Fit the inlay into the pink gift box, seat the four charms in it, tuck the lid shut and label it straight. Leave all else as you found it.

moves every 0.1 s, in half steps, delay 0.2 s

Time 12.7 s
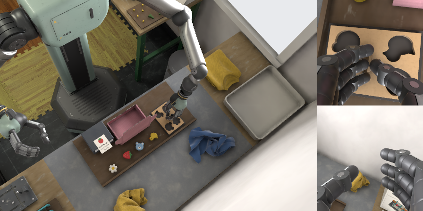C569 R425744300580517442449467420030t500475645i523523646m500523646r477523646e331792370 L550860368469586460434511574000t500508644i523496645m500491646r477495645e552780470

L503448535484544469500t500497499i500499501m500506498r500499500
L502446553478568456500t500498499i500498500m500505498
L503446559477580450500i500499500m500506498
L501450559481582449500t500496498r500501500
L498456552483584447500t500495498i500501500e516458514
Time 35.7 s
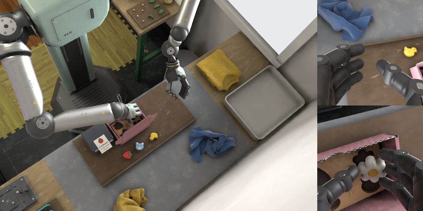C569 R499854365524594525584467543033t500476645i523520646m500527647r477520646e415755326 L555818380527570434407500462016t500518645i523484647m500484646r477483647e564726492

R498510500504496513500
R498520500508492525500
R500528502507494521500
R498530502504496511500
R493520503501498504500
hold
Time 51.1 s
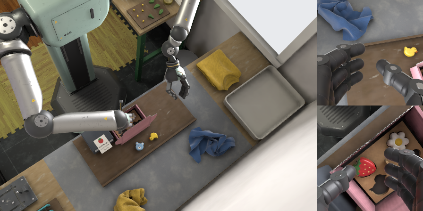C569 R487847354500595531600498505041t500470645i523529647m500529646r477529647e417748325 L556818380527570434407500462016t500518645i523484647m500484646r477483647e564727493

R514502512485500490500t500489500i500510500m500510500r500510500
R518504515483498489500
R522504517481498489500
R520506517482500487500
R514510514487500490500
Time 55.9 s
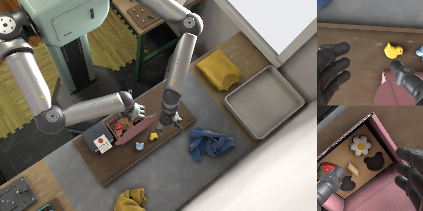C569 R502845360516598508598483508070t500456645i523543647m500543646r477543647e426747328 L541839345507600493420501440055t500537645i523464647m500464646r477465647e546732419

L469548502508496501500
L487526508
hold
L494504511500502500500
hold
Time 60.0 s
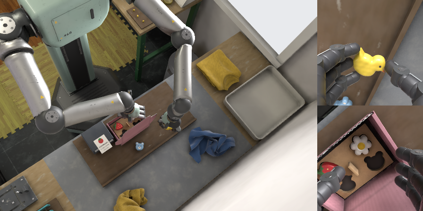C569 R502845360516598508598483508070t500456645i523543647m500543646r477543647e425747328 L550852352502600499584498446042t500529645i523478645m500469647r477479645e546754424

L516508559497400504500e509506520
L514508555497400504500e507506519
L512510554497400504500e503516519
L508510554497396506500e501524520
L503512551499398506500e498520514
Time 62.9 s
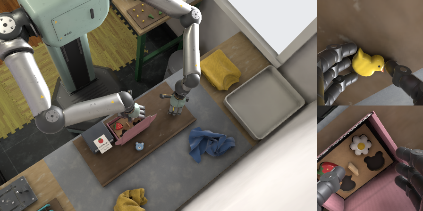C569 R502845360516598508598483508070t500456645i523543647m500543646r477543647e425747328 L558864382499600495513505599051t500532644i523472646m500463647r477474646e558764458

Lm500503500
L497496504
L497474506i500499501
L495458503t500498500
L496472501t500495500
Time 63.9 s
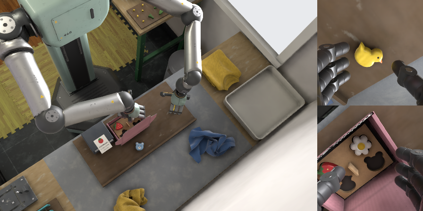C569 R502845360516598508598483508070t500456645i523543647m500543646r477543647e425747328 L558858382499600495513505599059t500540645i523464647m500463647r477464647e559762459

L494498499
hold
L494500499
hold
hold
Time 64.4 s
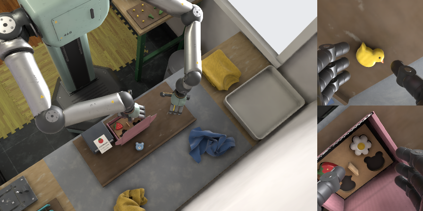C569 R502845360516598508598483508070t500456645i523543647m500543646r477543647e425747328 L558858381499600495513505599057t500538645i523464647m500463647r477464647e559762458

hold
R490482499494488497500 L495486503494492501500t500497500i500504500m500503500r500503500
R481460495491474495500 L497476504485480504500t500493500i500507500m500507500r500507500
R463448489483448491500 L497478506473464508500t500490500i500510500m500510500r500510500
R450448483473426490500 L497484508462450513500t500495500i500506500m500505500r500505500
R443446477467414489500e457438478 L499488508457444520500t500494500i500505500m500505500r500505500
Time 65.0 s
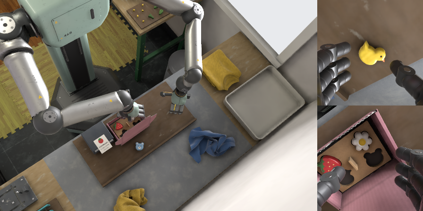C569 R500841359518598506597481518070t500456645i523543647m500543646r477543647e423743327 L558855381498599490506510599053t500536645i523467647m500466647r477467647e560762463

R441446477465410491500 L499488508454442526500t500497500i500502500m500502500r500501500
R443448473463410493500 L499488506453444530500t500494498i500503499m500503499r500503499
R446450472460410496500 L501490506452446535500t500498500i500501500m500502500r500502500
R448456468458412498500e447456492 L499492504454450540500t500497500i500502500m500502500e483512548
R455460465456412500500 L499496506458456540500t500500501i500500501m500501500
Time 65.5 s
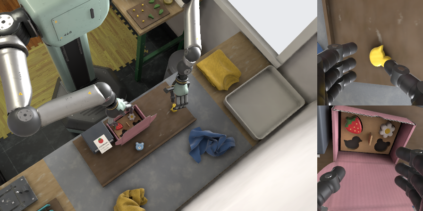C569 R487826352528596494552490585070t500456645i523543647m500543646r477543647e409726321 L557851382495587451453541578037t500528645i523474647m500473647r477474646e559763492

R462464458455414504500 L499508506467468534500i500500499
R468472453453416505500 L499522506479480521500i500499500
R478478446450416507500e452486499 L500518502488490510500
R483484439450416511500e456492500
R490492432448418513500e462504498
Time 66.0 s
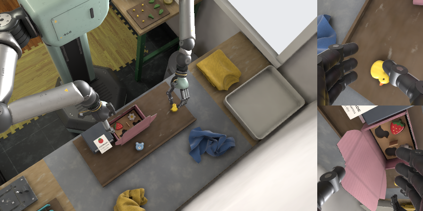C569 R476815341538591482472530591070t500456645i523543647m500543646r477543647e391715319 L558851382493565424418540541034t500527645i523475646m500475646r477475647e554764505

R492500430446422512500e468508499
R486504433443422516500 Li500501500
R476506442445424518500
R467508449445428518500
R458512453444432520500e459518502
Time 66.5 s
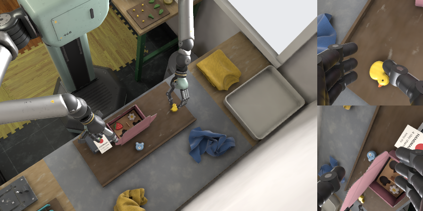C569 R473813322546584470419553524070t500456645i523543647m500543646r477543647e378713319 L558852382493563423417539539034t500527645i523475647m500475646r477475647e554765506

R453516461444434522500e461516504
R448518466444436522500e459522506
R446516470446442522500e450534509
R446516472448446521500e441550514
R454516481459460516500e449552515
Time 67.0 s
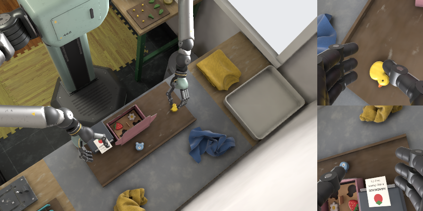C569 R463816309553575461420528446070t500456645i523543647m500543646r477543647e360717322 L558852382493563423417539539034t500527645i523475647m500475646r477475647e554764506

R473508492478480509500e492526501
Re524506487
hold
hold
L498528502498502500500m500501500
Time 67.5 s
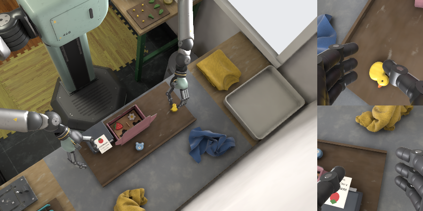C569 R455818304556570456438500421070t500456645i523543647m500543646r477543647e344727327 L558852382494563423417539539034t500527645i523475647m500475646r477475647e554765506

L496550501
L496554501500502500500
L500544502
L499528504
hold
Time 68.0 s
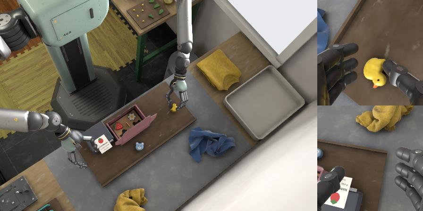C569 R455818304556570456438500421070t500456645i523543647m500543646r477543647e344727327 L557859381492563422417539540034t500527645i523475647m500475646r477475647e552770503

Lt500501500
Lt500502500
Lt500499500i500502500m500501500r500502500
Lt500496501i500506500m500505500r500505500
L501504504t500492501i500509500m500508500r500508500
Lt500491501i500511500m500510500r500510500
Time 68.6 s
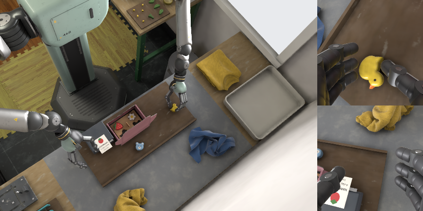C569 R455818304556570456438500421070t500456645i523543647m500543646r477543647e345727327 L557863381492562422417539540030t500524644i523476647m500476646r477476647e552772502

Lt500495500i500506500m500505500r500502500
Lt500501499i500505499m500505500r500499499
L497498504t500496498i500501499m500500499r500504498
L495480505500500498500t500493497i500502499m500501499r500507498
L485462504t500491497i500502499m500502499r500508498
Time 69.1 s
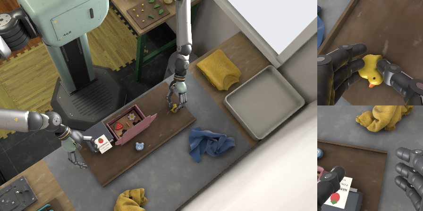C569 R455818304556570456438500421070t500456645i523543647m500543646r477543647e344727327 L558863381492563423417539540016t500518646i523486647m500485647r477479647e552772502

L447454500t500494499i500501500m500501500r500506499
L408458497497500504500t500497499m500499500e501504490
L386460491495500505500t500496499m500500501r500508498e498516484
L383464485495500505500t500497499i500499500m500499500r500507498e495528477
L382474477495500503500e491544464
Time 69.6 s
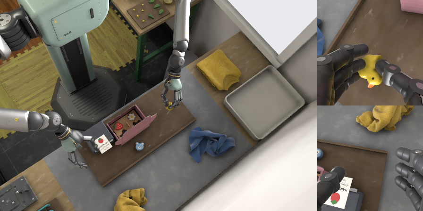C569 R455818304556570456438500421070t500456645i523543647m500543646r477543647e344727327 L547854381492563422417539540013t500516645i523488646m500486646r477479647e553767505

L386480463495500503500
L390488450
L392494436498500502500
L402502425498500502500
L411508416497500504500e463574392
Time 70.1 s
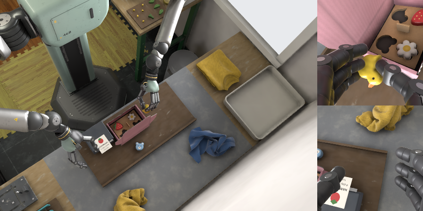C569 R455818304556570456438500421070t500456645i523543647m500543646r477543647e344727327 L516846372490560420415537538014t500517645i523488646m500485646r477480647e549778500

L426516410495500505500t500496499e462562387
L442526415495500505500t500495499i500501500m500501500r500507498e459550397
L464534440495500505500t500494498r500508498
L482540471i500502500m500502500
R497502506 L493528495t500493497i500502499r500509497
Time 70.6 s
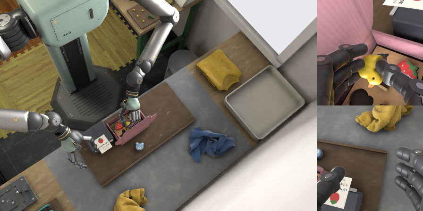C569 R455818304556570456438500421070t500456645i523543647m500543646r477543647e344727327 L494849348488557419414535537014t500517645i523488646m500485646r477480647e539796477

L498510502t500494498i500501500
Lt500495499r500508498
L501502504t500495498i500499500
hold
hold
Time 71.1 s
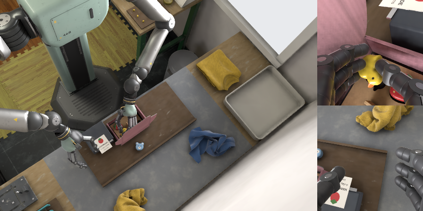C569 R455818304556570456438500421070t500456645i523543647m500543646r477543647e344727327 L491854343487556418413534537012t500516645i523489646m500487646r477480647e535799473

L501502504
L503504507
hold
hold
hold
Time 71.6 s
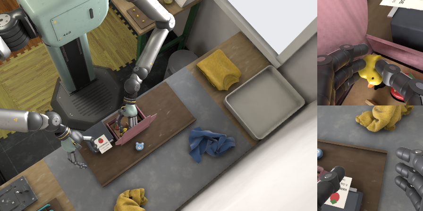C569 R455818304556570456438500421070t500456645i523543647m500543646r477543647e344727327 L492855344487556418413534537012t500516645i523489646m500487646r477480648e535799474

L494508499508500497500
L492514497515500496500
L494518497513500496500r500509497
L496520501
L497514504
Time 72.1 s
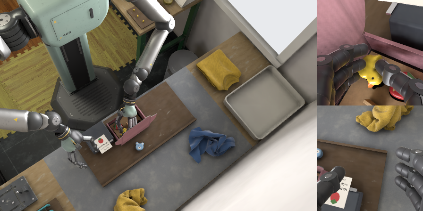C569 R455818304556570456438500421070t500456645i523543647m500543646r477543647e344727327 L491856343488561421414533539012t500516645i523489646m500487646r477480648e535799471

hold
hold
hold
Lt500497499r500506498
Lt500499500r500502500
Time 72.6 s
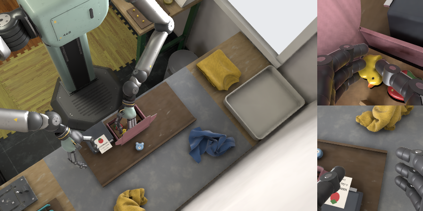C569 R455818304556570456438500421070t500456645i523543647m500543646r477543647e344727327 L491859343488563423414532539012t500516645i523489646m500487646r477480647e534800470

Lt500501500m500499500r500499500
Li500499500
Lt500501500i500498500m500498500r500499500
Li500498500m500498500
Lt500502500i500497500m500497500r500498500
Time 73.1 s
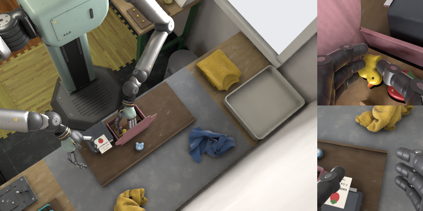C569 R455818304556570456438500421070t500456645i523543647m500543646r477543647e344727327 L491859343488563423414532540014t500518645i523488646m500486646r477478648e534800470

Lm500498500
Li500496500m500498500r500500499
Lm500498500r500502499
Lt500501500i500497501m500498501r500503499
Li500498501r500503500
L499498504r500503500
L501482506
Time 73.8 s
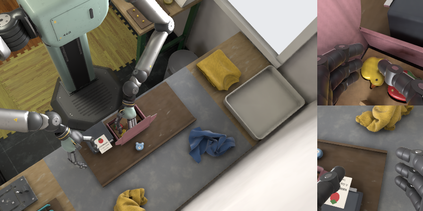C569 R455818304556570456438500421070t500456645i523543647m500543646r477543647e344727327 L491859343488563423414532540020t500520645i523482646m500482646r477479647e534800470

L503464510
L504452513e520482487
L504450513e520480485
L503470508
L499490504
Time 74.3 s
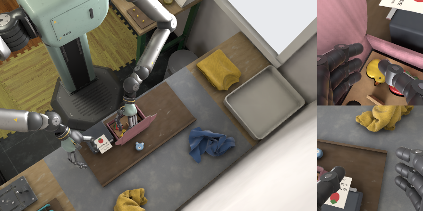C569 R455818304556570456438500421070t500456645i523543647m500543646r477543647e344727327 L492851345488563423414532539021t500520645i523482646m500481647r477481647e537797471

hold
hold
L493476507t500501500i500498500m500499500r500499500
L488446510500502500500t500505500i500495500m500495500r500496500
L486418510500502498500t500508500i500492500m500492500r500492500
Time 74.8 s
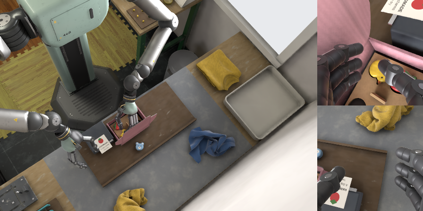C569 R455818304556570456438500421070t500456645i523543647m500543646r477543647e344727327 L492847345488563423414532540021t500520645i523482646m500481647r477481647e538796472

L484398512502504498500i500493500m500493500e525470455
L482388510503506496500e529462438
L485386508505506497500e526456421
L487384504505508497500e524444404
L494384501507512495500e526428395
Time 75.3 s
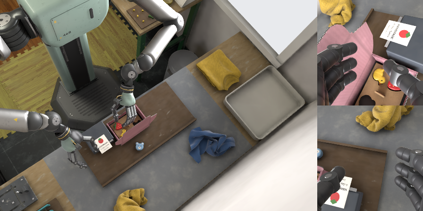C569 R455818304556570456438500421070t500456645i523543647m500543646r477543647e344727327 L488821348487564424416533543037t500528645i523474647m500474647r477473647e544790467

L503382494509516493500e526410393
L514386486512520490500e524394404
L535400469516530486500e529376427
L556422452518540486500e531368456
L573464440518546488500e518390470
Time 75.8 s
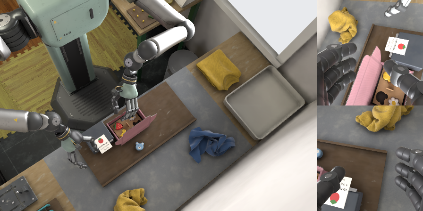C569 R455818304556570456438500421070t500456645i523543647m500543646r477543647e344727327 L490790345481570431426536557038t500528645i523473647m500473647r477473647e552769444

L587502432514550488500e496428459
L580542437511554492500e478452442
L564570449511554496500e466444430
L548592465507550497500e455462419
L529604484502544498500
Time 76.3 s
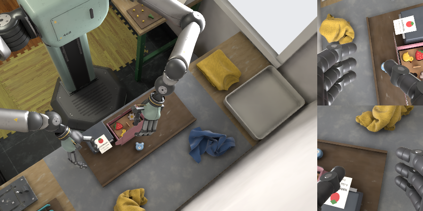C569 R455818304556570456438500421070t500456645i523543647m500543646r477543647e344727327 L510791328462581456464531588038t500528645i523473647m500473647r477473647e555743435

L508614503502536500500
L492620515502532500500
L478620523502530502500
L472618526501528504500
L467620532501526504500e407542418
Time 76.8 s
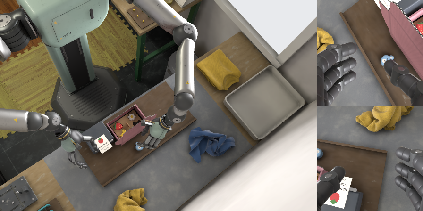C569 R455818304556570456438500421070t500456645i523543647m500543646r477543647e344727327 L514820325449582476499528596038t500528645i523473647m500473647r477473647e547744422

L471618534501522504500e395542418
L482596530501514504500e394540426
L484570526502510502500e400536439
L491536523
L488512525500500500500
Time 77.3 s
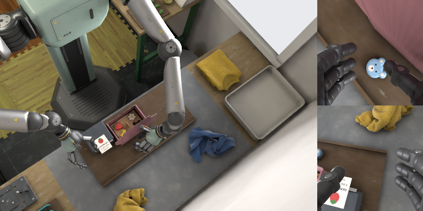C569 R455818304556570456438500421070t500456645i523543647m500543646r477543647e344727327 L512849328442580487516527595038t500528645i523473647m500473647r477473647e533755410

L490504527
hold
L490506527
hold
hold
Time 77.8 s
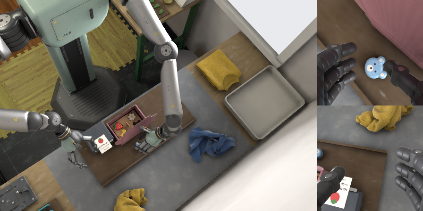C569 R455818304556570456438500421070t500456645i523543647m500543646r477543647e344727327 L512852328442581487518528594038t500528645i523473647m500473647r477473647e529756407

L486504526
hold
hold
hold
L497528524500496500500
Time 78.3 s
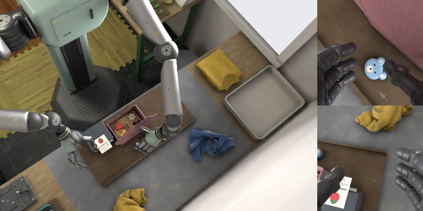C569 R455818304556570456438500421070t500456645i523543647m500543646r477543647e344727327 L511852328442581487518528594038t500528645i523473647m500473647r477473647e529756408

L501550522500494500500e433546474
L499550522e438546479
L497540522e449542487
L493522523e457538490
L492506525e461534490
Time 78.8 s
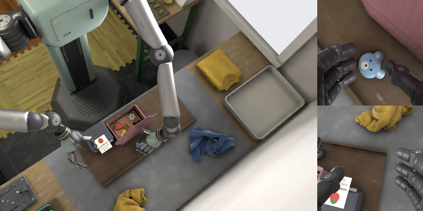C569 R455818304556570456438500421070t500456645i523543647m500543646r477543647e344727327 L513862328442581487517528595038t500528645i523473647m500473647r477473647e525760406

Lt500501500e459536490
hold
Lt500499500i500502500m500502500r500502500
L495504523t500495500i500505500m500506500r500506500
L495502523t500492501i500508500m500509500r500509500
Lt500490501i500510500m500511500r500511500
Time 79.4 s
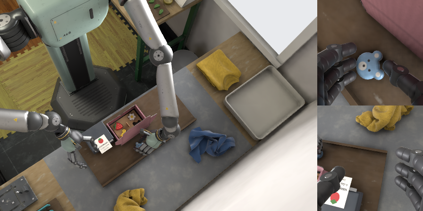C569 R455818304556570456438500421070t500456645i523543647m500543646r477543647e344727327 L513863328443581487517528595036t500527644i523473647m500473647r477473647e525760406

L493500523t500499500i500505500m500506499r500501499
Lt500502499i500505500m500501499r500499499
L495500523t500495499i500500499m500504499r500504499
L498484526498494500500t500491498i500501499m500505499r500506499e481516495
L503468533498492498500t500490497i500501499m500506498r500507499e505500505
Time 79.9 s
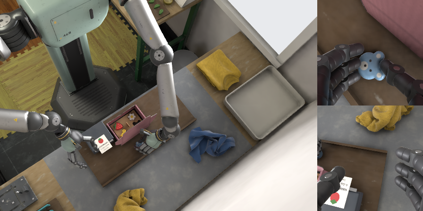C569 R455818304556570456438500421070t500456645i523543647m500543646r477543647e344727327 L513863328443581487517528594025t500523646i523483647m500480648r477479647e525760406

L529468553503482496500t500491497r500508498e535498525
L550472572507474497500t500494498m500501500e556500549
L567474583507468495500t500494498r500509497e561500564
L573474583505466495500
L561476592503462496500
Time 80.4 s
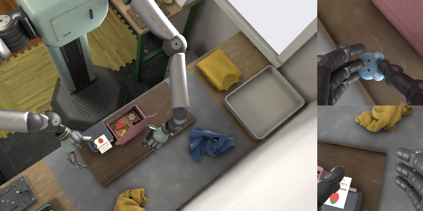C569 R455818304556570456438500421070t500456645i523543647m500543646r477543647e344727327 L525855333450584478504528596018t500520645i523484646m500484646r477479648e542756420

L544480599503456496500
L527486607501448496500
L508496614498446498500
L487510617494444501500
L475522616492440503500
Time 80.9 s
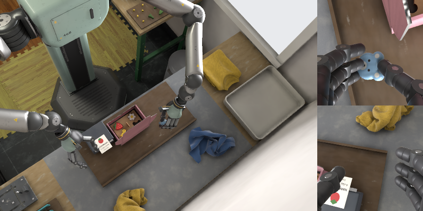C569 R455818304556570456438500421070t500456645i523543647m500543646r477543647e344727327 L541849354465587464470526592018t500520645i523484646m500484646r477479647e561757458

L466536608489442504500
L466546594487448506500m500499500
L477556561489468504500r500510497e486526528
L491556523494488501500t500493498m500501500
L498536500t500495498m500499500
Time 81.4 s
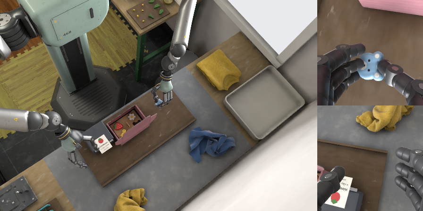C569 R455818305556570456438500421070t500456645i523543647m500543646r477543647e344727327 L536854384488583446427529561018t500520645i523484645m500484646r477479647e559760495

L498514500
L497510506502502500500t500494498m500501501
Lt500493498i500501500m500501501
Lt500492498m500502501
L500500502500500500500
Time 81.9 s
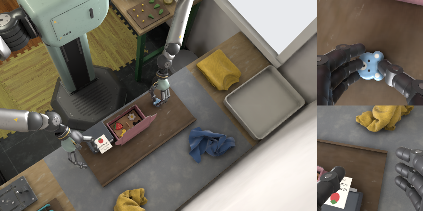C569 R455818304556570456438500421070t500456645i523543647m500543646r477543647e345727327 L534862389493581441420531552019t500520645i523484645m500483646r477479647e558763497

hold
Lr500511496
hold
L498500502500500500500
hold
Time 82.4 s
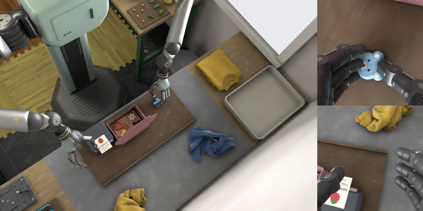C569 R455818304556570456438500421070t500456645i523543647m500543646r477543647e344727327 L535862389493580441420531552018t500519645i523485645m500483646r477479648e558763497

hold
hold
hold
L497504504t500496499m500501500r500506499
L499510506502502500500t500499500m500500499r500501500
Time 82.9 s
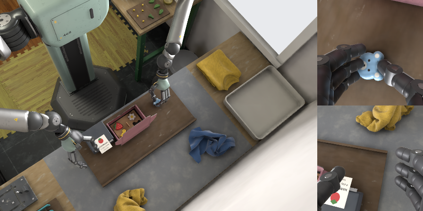C569 R455818304556570456438500421070t500456645i523543647m500543646r477543647e344727327 L534862389493581441420531551018t500519645i523485645m500483647r477479647e558763497

L499512506t500501500i500499500m500499500r500499500
hold
Lt500501500i500498500m500499501r500499500
Lt500501500i500498500m500498501
Lt500505499i500494500m500493501r500495499
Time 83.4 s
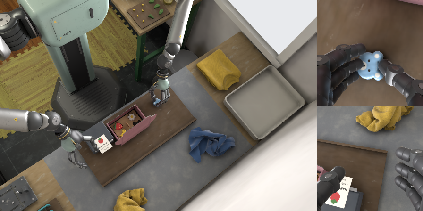C569 R455818304556570456438500421070t500456645i523543647m500543646r477543647e344727327 L534862389493581441420531552020t500521645i523485645m500483646r477477648e558763497

Lt500509499i500490501m500487501r500492499
Lt500507500m500486501r500493499
Lt500507501i500494501r500498500
Lt500507501m500499500r500502500
Lt500508501m500503500
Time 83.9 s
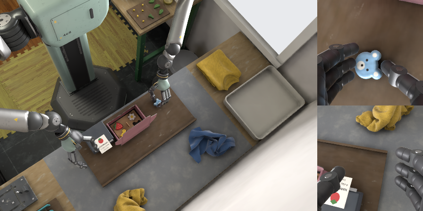C569 R455818304556570456438500421070t500456645i523543647m500543646r477543647e344727327 L535863389493581442420530552036t500524644i523475646m500471647r477470647e558763497

L497494506i500499500
L497470506t500508502
L498462502t500504501
L498480502t500499500
Lt500497500
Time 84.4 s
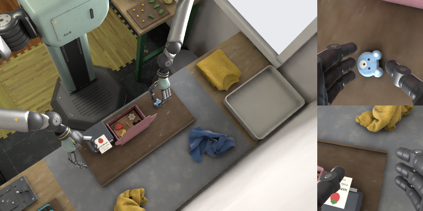C569 R455818304556570456438500421070t500456645i523543647m500543646r477543647e344727327 L535858389493581442420530552041t500531645i523473647m500473647r477472647e558761498

hold
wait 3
L498502502
hold
L498502500
L498502502
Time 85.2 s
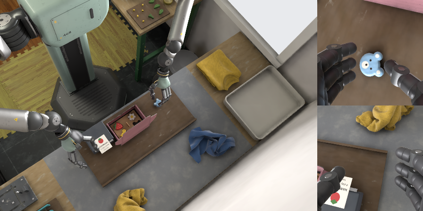C569 R455818304556570456438500421070t500456645i523543647m500543646r477543647e344727327 L534857389493581442420530552038t500529645i523473647m500473647r477472647e558760498

hold
L497500504500498500500t500501500i500498500m500499500r500499500
L497488504500490500500t500505500i500495500m500495500r500496500
L498478502500478498500t500506500i500494500m500494500r500494500
L494480501496458497500i500495500m500495500
